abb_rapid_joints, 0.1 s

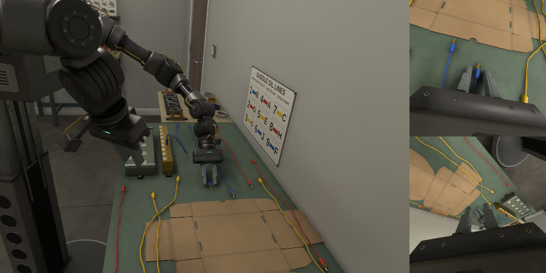R joints 122 66 -124 125 -55 12 81, 442 -324 1189, 14 38 -91, -94 34 0, 26. L joints 60 14 -92 57 -30 9 52, 618 1 916, 18 -69 -70, -96 -26 0, 27. Torso joints 923. Base. Camera 610 -804 1496, -3 90 -44, 99 8 9
T_ROB_R: MoveAbsJ [121.7,65.8,-123.5,125.3,-55.4,12.4,80.8], vmax, fine, tool0;
T_ROB_R: g_MoveTo 25.8;
T_ROB_L: MoveAbsJ [60.4,14.4,-92.2,57.5,-29.7,9.5,52.0], vmax, fine, tool0;
T_ROB_L: g_MoveTo 26.8;
Set_torso [923.0];
Set_base [0.0,0.0,0.0];

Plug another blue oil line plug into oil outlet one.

T_ROB_L: MoveAbsJ [60.4,14.4,-92.2,57.4,-29.8,9.5,52.0], vmax, fine, tool0;
T_ROB_L: g_MoveTo 0.0;
Set_base [0.1,0.0,0.0];
